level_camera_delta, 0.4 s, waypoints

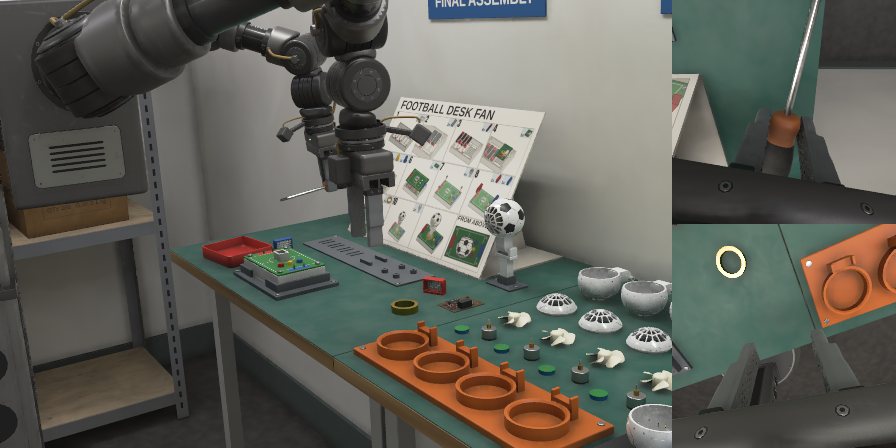R 23 317 1147, 0 100 0, 36 0 -93, 50. L -38 386 1810, 11 99 3, -28 1 96, 26. Base. Camera 469, -2 25 97, 100 6 0

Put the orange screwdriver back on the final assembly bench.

R501500500500500500500 L566539522496476512490 B500500501
